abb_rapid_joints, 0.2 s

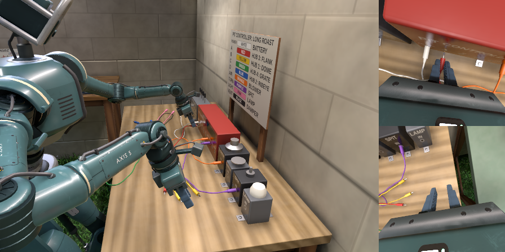R joints 70 73 -74 123 65 -75 51, 449 -301 138, 41 1 -91, 2 -100 0, 26. L joints 46 46 -39 76 52 -74 15, 600 383 52, 41 -1 -91, 0 -100 1, 11. Torso joints 402. Base. Camera 355 -833 579, 17 90 -40, 98 -18 1
T_ROB_R: MoveAbsJ [70.5,72.7,-74.0,123.4,65.2,-75.2,51.0], vmax, fine, tool0;
T_ROB_R: g_MoveTo 25.7;
T_ROB_L: MoveAbsJ [46.3,46.2,-39.0,76.4,52.3,-74.1,15.2], vmax, fine, tool0;
T_ROB_L: g_MoveTo 10.7;
Set_torso [402.0];
Set_base [0.0,0.0,0.0];

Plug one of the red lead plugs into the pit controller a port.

T_ROB_L: MoveAbsJ [47.2,45.3,-39.2,74.6,52.1,-74.0,14.4], vmax, fine, tool0;
T_ROB_L: g_MoveTo 0.3;
Set_base [0.0,0.1,0.0];
